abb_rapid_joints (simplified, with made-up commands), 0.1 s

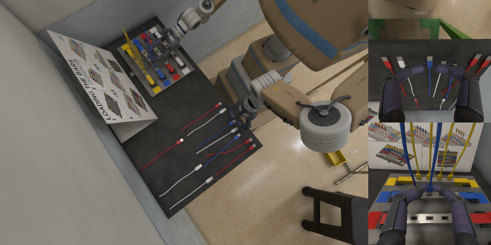R joints 7 10 -22 90 7 -29 101, 547 -200 65, 90 14 -42, 16 -99 2, 7, tips 0 -11 145, 0 13 146. L joints 88 21 -126 114 -59 -30 104, 333 213 24, 22 5 -97, -23 97 0, 19, tips 0 18 130, 0 -18 131. Torso joints 532. Base. Camera 629 321 860, -11 -22 -97, -91 42 0
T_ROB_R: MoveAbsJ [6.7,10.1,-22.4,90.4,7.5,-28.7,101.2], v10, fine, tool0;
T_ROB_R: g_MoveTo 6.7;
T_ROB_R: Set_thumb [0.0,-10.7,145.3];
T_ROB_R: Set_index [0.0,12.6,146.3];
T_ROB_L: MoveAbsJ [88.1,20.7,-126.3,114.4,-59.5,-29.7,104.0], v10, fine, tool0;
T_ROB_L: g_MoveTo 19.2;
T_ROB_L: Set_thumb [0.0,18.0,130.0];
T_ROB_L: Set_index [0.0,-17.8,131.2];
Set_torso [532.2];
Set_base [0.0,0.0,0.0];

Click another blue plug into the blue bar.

T_ROB_R: MoveAbsJ [6.9,9.7,-22.7,89.3,8.2,-28.0,100.6], v50, fine, tool0;
T_ROB_R: g_MoveTo 0.0;
T_ROB_R: Set_thumb [0.0,13.8,131.3];
T_ROB_R: Set_index [0.0,-23.7,123.6];
T_ROB_L: MoveAbsJ [86.0,21.4,-126.1,112.0,-57.8,-30.5,99.3], v100, fine, tool0;
T_ROB_L: g_MoveTo 19.1;
T_ROB_L: Set_thumb [0.0,18.0,129.9];
T_ROB_L: Set_index [0.0,-17.8,131.1];
Set_base [0.0,-0.1,0.0];
